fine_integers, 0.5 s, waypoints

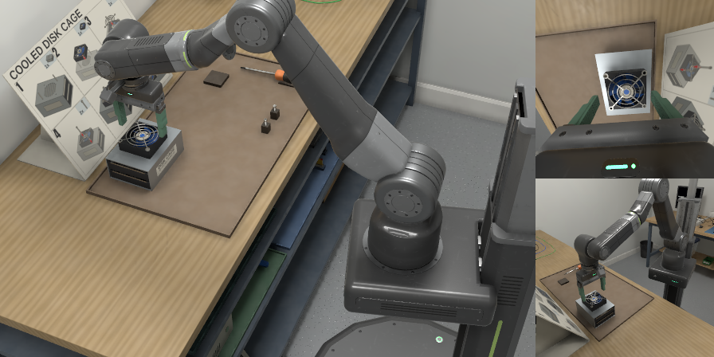R 653 -184 122, 0 0 -100, 96 -27 0, 94. Base. Camera 131 1134 1317, 13 -70 -70, -99 -15 -3
65319,-18430,12212,-25028,-18932,-33,9373,0,0,0

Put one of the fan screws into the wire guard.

54431,-24559,11461,-25008,-18925,-41,2537,-5,-8,-1
